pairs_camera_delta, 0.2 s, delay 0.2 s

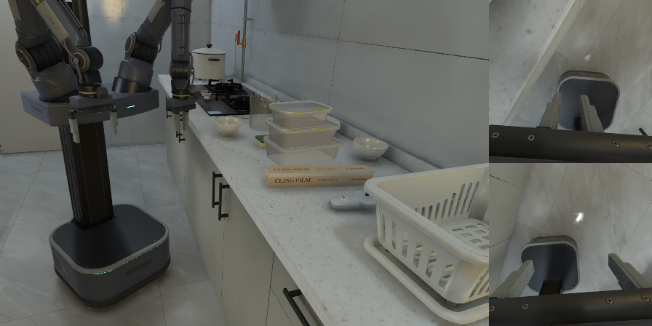R -459 -89 1044, -6 92 40, -65 27 -71, 110. L -250 -139 1335, -6 92 40, -65 27 -71, 26. Base. Camera 1264, 6 -92 -39

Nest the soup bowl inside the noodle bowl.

R: position x=+0 y=+0 z=+0 rotation rx=-0.1 ry=+0.0 rz=+0.0 | L: position x=+0 y=+0 z=+0 | base forward=+89 left=-23 turn_left=+0.7
